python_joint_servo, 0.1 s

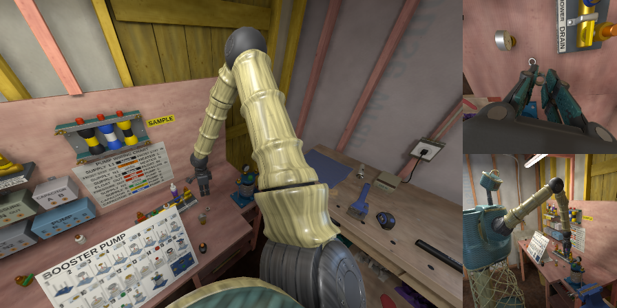R joints 136 30 -3 116 -52 -24 -32, 610 -417 137, -1 -1 -100, 85 -53 -1, 18. Torso joints 756. Base. Head -49 35. Camera 108 -67 821, 53 -62 -58, -76 -65 0
arm.servo_j([2.369, 0.515, -0.060, 2.028, -0.911, -0.420, -0.562])
arm.gripper.move(0.018)
torso.move(0.756)
base.move(0.000, 0.000, 0.000)
head.move(-0.859, 0.618)

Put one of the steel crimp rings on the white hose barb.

arm.servo_j([2.388, 0.583, 0.061, 1.995, -0.991, -0.562, -0.893])
arm.gripper.move(0.000)
head.move(-0.858, 0.619)
